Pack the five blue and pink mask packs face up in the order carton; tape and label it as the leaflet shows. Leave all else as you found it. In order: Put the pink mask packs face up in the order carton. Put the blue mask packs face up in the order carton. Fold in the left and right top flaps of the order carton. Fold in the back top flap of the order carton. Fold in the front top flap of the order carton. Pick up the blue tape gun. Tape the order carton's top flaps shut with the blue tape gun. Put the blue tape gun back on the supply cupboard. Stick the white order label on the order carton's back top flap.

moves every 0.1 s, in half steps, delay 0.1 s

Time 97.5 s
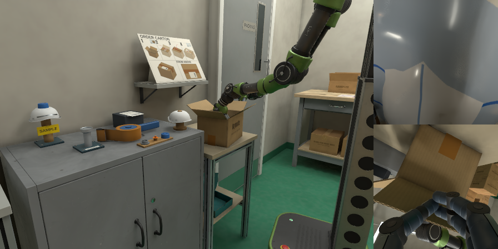C515 R580567629452541422584546472000t500495645i512504646m488504646e666511605 L546595579497600492415502553101t500559645i512442646m488441647e612512507

Lt500509501i500490500m500491500
Lt500505501i500494500m500495500
Li500497500m500498500
hold
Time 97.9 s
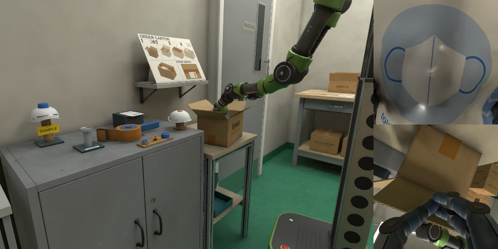C515 R580567629452541422584546472000t500495645i512504646m488504646e666511605 L546595579497600492415502553126t500573645i512428646m488428646e612512507

Lt500495502i500505502m500505502
L501500497t500487503i500511503m500511503
Lt500479505i500517504m500516504
Lt500478504i500518504m500517504
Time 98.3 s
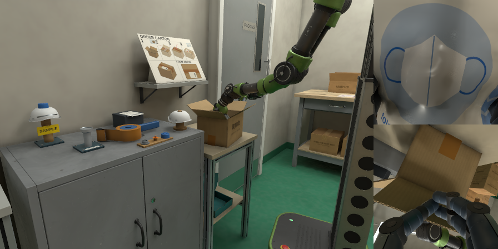C515 R580567629452541422584546472000t500495645i512504646m488504646e666511605 L546595579497600492415502553118t500568647i512433647m488433647e612512507

Lt500486502i500511502m500512502
Lt500496500i500504500m500506500
Lt500501499i500500499m500502499
L505498497t500505500i500496500m500498500
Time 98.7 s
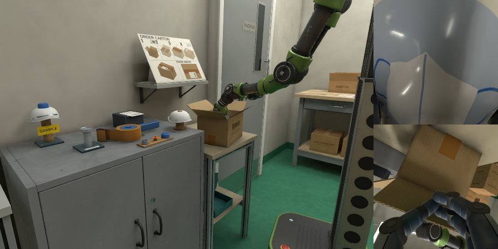C515 R580567629452541422584546472000t500495645i512504646m488504646e666511605 L546595579497600492415502553100t500558649i512442649m488440648e612512507

L508498494t500508499i500493499m500494500
L512498492t500518496i500483496m500484497
L512498492t500516495i500483495m500485496
Lt500513495i500485495m500487495
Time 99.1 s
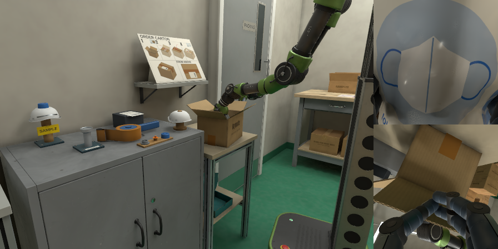C515 R580567629452541422584546472000t500495645i512504646m488504646e666511605 L547595578497600492415502553126t500574645i512428646m488427646e612512507

L507496495t500507496i500491496m500493496
L502482496m500496498
L501464497i500498499
L501444497
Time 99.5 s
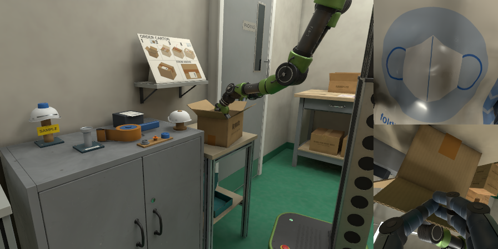C515 R580567629452541422584546472000t500495645i512504646m488504646e666511605 L548594578497600492415502553126t500582642i512418643m488418643e613513506

L501428497t500502499i500499499m500499500
L501418497
L502412499i500500499m500500499
L501410497t500502500i500501501m500501500
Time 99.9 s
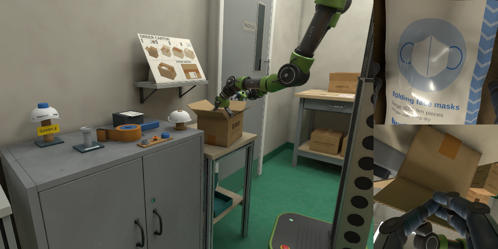C515 R580567629452541422584546472000t500495645i512504646m488504646e666511605 L548583578497600492415501553126t500582642i512419643m488419643e615514503

L502410499t500501500i500501501
L501424497t500496501i500503501m500505502
L501440497t500492503i500506502m500506503
L501460497t500495502i500504502m500504502
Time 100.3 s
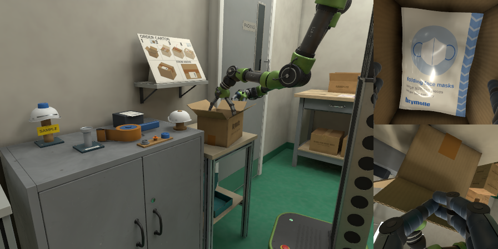C515 R580567629452540422584546472000t500495645i512504646m488504646e666511605 L548569578497600492415501553126t500580643i512421644m488421644e616514502

L501474497t500503498i500497498m500496498
L502480499t500510495i500491496m500491495
L502484499t500504499i500497499m500497499
L502482499t500509495i500492495m500492495
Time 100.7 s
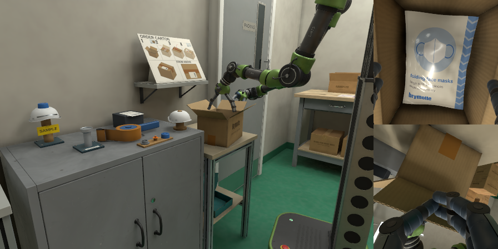C515 R580567629452541422584546472000t500495645i512504646m488504646e666511605 L548565578497600492415502553126t500583641i512418642m488419642e615514503

L501478497t500504497i500497497m500496497
L501456497t500507494i500493494m500492494
L501434497i500495496m500495496
L501426497
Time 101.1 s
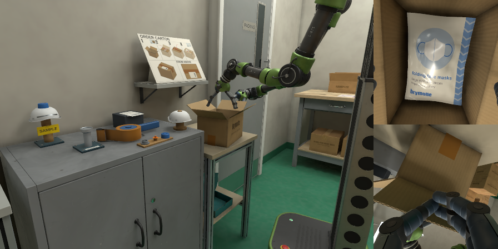C515 R580567629452541422584546472000t500495645i512504646m488504646e666511605 L548560578497600492415502553126t500589637i512413638m488413638e615514503

L501434497
L501458497
L501478497
hold
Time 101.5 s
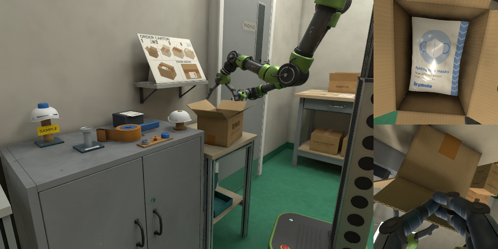C515 R580567629452541422584546472000t500495645i512504646m488504646e666511605 L548551578497600492415501553126t500591635i512411636m488410636e614514504

hold
hold
L489486476504482488500t500501499i500499499
L474474455508462473500t500497502i500502501m500503502
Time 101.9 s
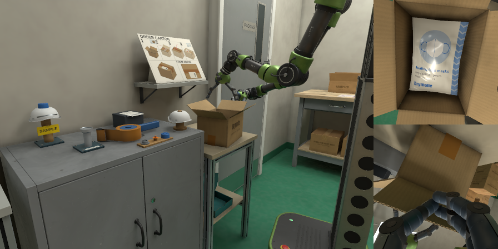C515 R580567629452541422584546472000t500495645i512504646m488504646e666511605 L548550578497600492415502553126t500591635i512411636m488410636e614514504

L457462430513440455500t500498502i500502502m500502502
L447454412518426444500i500502501m500503501
R498498497 L440452398521418439500t500491505i500507504m500508504
L438452392524414440500t500498501i500501501m500501501
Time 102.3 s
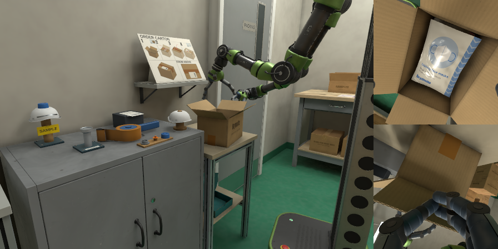C515 R580567629452540422584546471000t500495645i512504646m488504646e666511605 L542545568523597503405521523126t500589637i512413638m488413638e607512504

L437458390524412443500t500496502i500502501m500502501
L443468391525410444500t500501500i500499500m500499500
L449484401525410441500t500501500
L459500409526414439500t500494503i500505503m500505503
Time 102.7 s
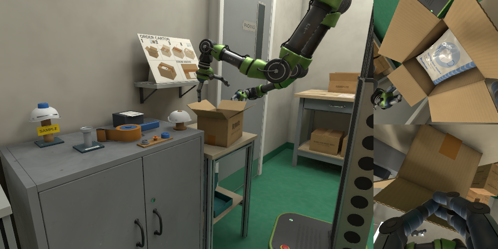C515 R579567629452541422584546472000t500495645i512504646m488504646e666511605 L532538551544583533416552482126t500585639i512415639m488415639e596509499

L474518426526420431500t500501500i500500501m500499500
L484530441526428429500t500493503i500505502m500504502
L493532458525442437500t500502500i500500501m500500501
R500498500 L499528470519456450500t500495502i500504502m500504502
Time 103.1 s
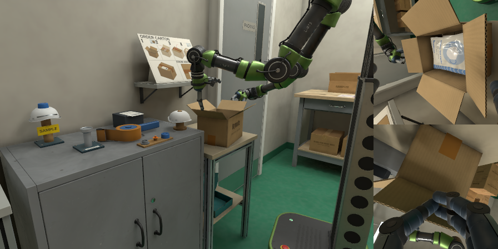C515 R580567629452541423584546472000t500495645i512504646m488504646e666511605 L527541540550557565456581462126t500582641i512417641m488417641e590508490

R500498500499500498500 L502518482513474469500t500503499i500499500m500499500
hold
hold
hold
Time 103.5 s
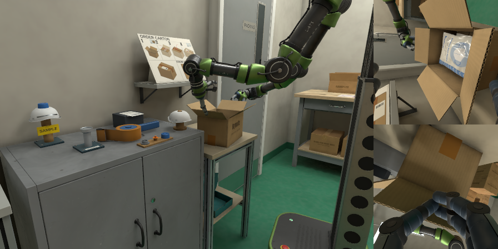C515 R579567629452541422584545471000t500495645i512504646m488504646e666510606 L527543538548544576477590463126t500583641i512417641m488418642e589508486

hold
hold
L503498501
hold
L504498502
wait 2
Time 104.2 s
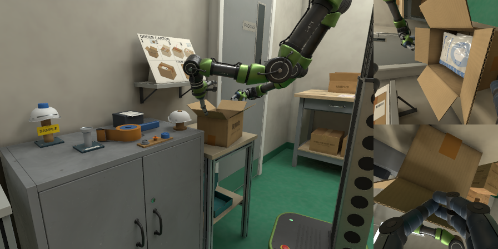C515 R579567629452541422584545471000t500495645i512504646m488504646e666510606 L527543538548544576477590463126t500584640i512417641m488417641e589508486

hold
hold
R487488477499500503500 L504504527505498497500
R475478459 L505506553509498496500
R472464452 L509494559
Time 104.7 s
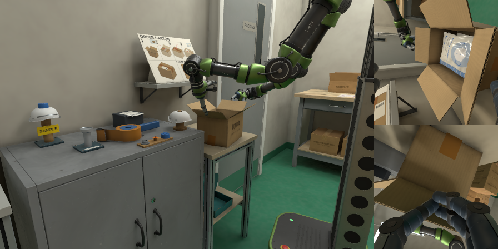C515 R579567628452540422584545471000t500495645i512504646m488504646e666511605 L527543539548543577477590463126t500584640i512417641m488417641e589508486

R477456460503500501500 L514476549502500499500
R480450463506500498500 L521464541497500502500
R480446460508500497500 L529460546493500505500
R472448449510500493500 L536464556490500507500
